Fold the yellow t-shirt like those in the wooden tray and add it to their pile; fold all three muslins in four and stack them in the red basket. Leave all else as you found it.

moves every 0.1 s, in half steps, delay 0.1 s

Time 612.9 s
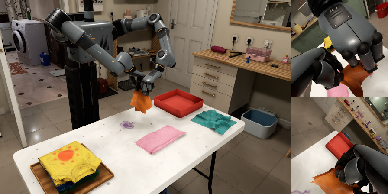C525 R498623547509599493567499575000t517545621i525559624m506556624r486542557e410528510 L512623534498600503566499575000t518456620i525440624m506441623r486457556e523539627

B548503565
B543502560
L494496500 B536502549
B526501534
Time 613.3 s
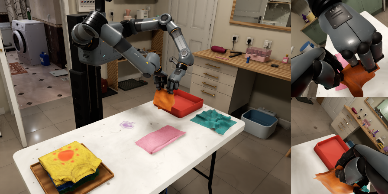C525 R530624555509600495551500586000t517545621i525559624m506556624r486542557e450528502 L547624545497600502550500586000t518456620i525440624m506441623r486457556e538539639

B513501517
R492496498 L492496498
hold
hold
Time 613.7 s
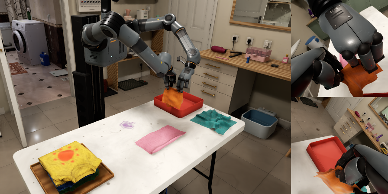C525 R541624559509600495545500589000t517545621i525559624m506556624r486542557e464528501 L558624550496600502544500590000t518456620i525440624m506441623r486457556e543539643

hold
hold
hold
hold
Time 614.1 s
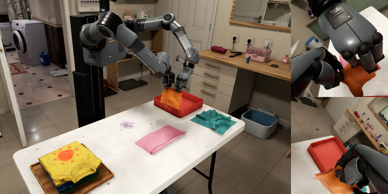C525 R539623558509599496545500589000t517545621i525559624m506556624r486542557e463528501 L557623549497600502545500589000t518456620i525440624m506441623r486457556e543539643

hold
hold
hold
hold
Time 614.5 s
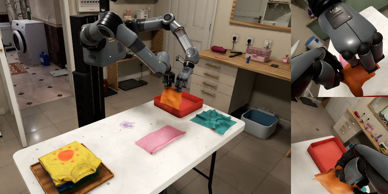C525 R539623559509599496545500589000t517545621i525559624m506556624r486542557e463528501 L556623550497600502545500589000t518456620i525440624m506441623r486457556e542539643

hold
hold
hold
hold
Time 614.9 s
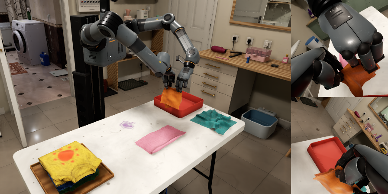C525 R539623559509599496545500589000t517545621i525559624m506556624r486542557e463528501 L557623550497600502545500590000t518456620i525440624m506441623r486457556e542539643

Re504490508
Re508478516
Re510470522
Re510470524
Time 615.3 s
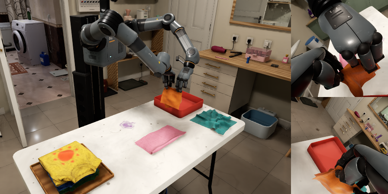C525 R539623559509599496545500589000t517545621i525559624m506556624r486542557e464526502 L557623550497600502545500590000t518456620i525440624m506441623r486457556e542539643

Re510472524
Re510472524
Re510472526
Re508474526
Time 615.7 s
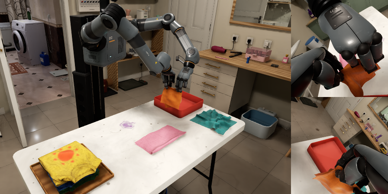C525 R539623559509599496545500589000t517545621i525559624m506556624r486542557e466520507 L557623550497600502545500590000t518456620i525440624m506441623r486457556e542539643

R500500500e508474528
Re510474530
R500500504500502500500e511476532 L500500504
R508500530500506500500 L506500528500506500500
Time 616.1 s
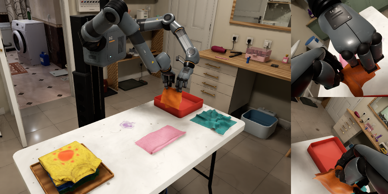C525 R539623559509599496545500589000t517545621i525559624m506556624r486542557e468514513 L557623550497600502545500590000t518456620i525440624m506441623r486457556e542539643

R517498562498510500500 L509500554500512500500
R521500576498514500500 L513500566500514500500
R521500576498514500500 L515500566500514500500
R521498572500514498500 L515500562500512500500
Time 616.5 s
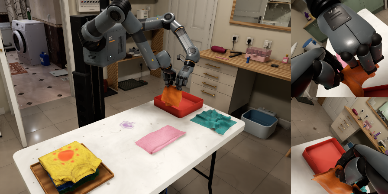C525 R542624569508600495551500586000t517545621i525559624m506556624r486542557e472514518 L558623559497600502551500586000t518456620i525440624m506441623r486457556e543538650

R521498568500514498500 L513500558500512502500
R521500562500512498500 L513500556500514502500
R523500562500512500500 L515500554500514500500
R523500560500514500500 L519500552502514500500
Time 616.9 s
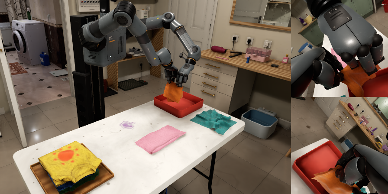C525 R547623584508599494559500581000t517545621i525559624m506556624r486542557e478519521 L561624572497600502559501581000t518456620i525440624m506441623r486457556e543538658

R525500556500514498500 L519502548502514500500
R525500550500512498500 L521502544500514500500
R527500544500512498500 L523502540500514500500
R527500540500514498500 L525500538500512500500
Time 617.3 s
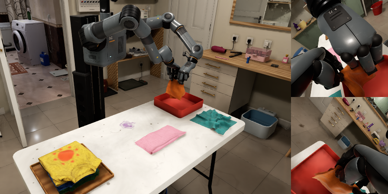C525 R552624596507599493567501574000t517545621i525559624m506556624r486542557e484523528 L566624583497600502567500574000t518456620i525440624m506441623r486457556e543539663

R529500538500512500500 L527500534500512500500
R533500535502508500500 L531502532
R535502533 L533506533502504500500e502506496
R535506533500500498500 L535506533e502506496
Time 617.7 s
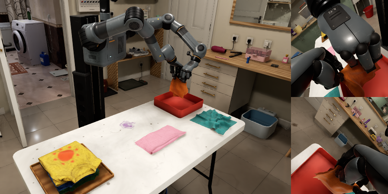C525 R558624605507599492573500569000t517545621i525559624m506556624r486542557e489525536 L572624590497600502573501569000t518456620i525440624m506441623r486457556e543541665

R535506535e517512548 L534506531
R535508533e515514548 L533510533
R534508531e515520540 L533512533
R530512528e514528526 L530512528
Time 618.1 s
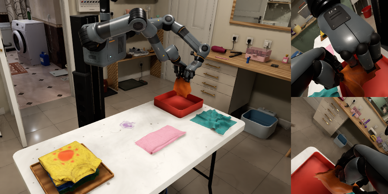C525 R566626612507599493573500569000t517545621i525559624m506556624r486542557e492527547 L579626597497600502573500568000t518456620i525440624m506441623r486457556e544543665

R526514524e514536514 L526512522
R520514516e512536506 L518514516
R514512510e508530498 L512514510
R506516506e508528496 L506518506
